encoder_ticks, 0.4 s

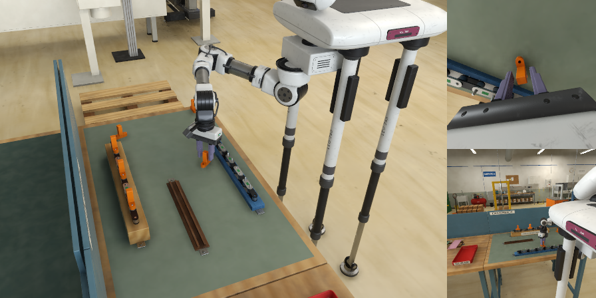R joints 54 99 -85 127 -80 88 33, 614 67 900, 1 0 -100, 64 -77 0, 34. Torso joints 588. Base. Camera 997 1178 1738, -31 -76 -57, -93 37 1
2667,3178,1077,3496,1137,3047,2428,34,588,0,0,2048

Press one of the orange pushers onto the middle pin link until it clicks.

2666,3177,1077,3496,1137,3048,2423,0,588,0,0,2048
